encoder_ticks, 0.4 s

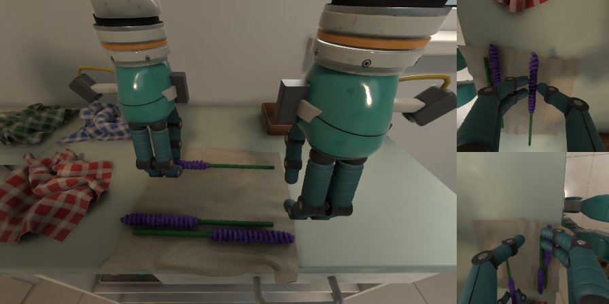R joints 79 47 -80 124 76 -82 -85, 321 -86 870, 1 0 -100, -100 1 -1, 25, tips 0 -22 145, 12 20 146, -12 20 146. L joints 100 45 -105 110 -90 60 82, 386 89 856, 0 0 -100, 100 -3 0, 12, tips 0 15 145, 12 -15 146, -12 -14 146. Torso joints 486. Base. Head 0 42. Camera 192 0 1049, 74 0 -67, 0 -100 0
2952,2584,1139,3463,2914,1111,1080,25,0,-22,145,12,20,146,-12,20,146,3184,2556,858,3300,1018,2730,2983,12,0,15,145,12,-15,146,-12,-14,146,486,0,0,2048,2047,2526

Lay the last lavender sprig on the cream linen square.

2951,2583,1138,3461,2914,1111,1079,25,0,-22,145,12,20,146,-12,20,146,3188,2556,841,3366,988,2717,3047,0,0,13,144,12,-13,145,-12,-12,145,486,0,0,2048,2047,2526
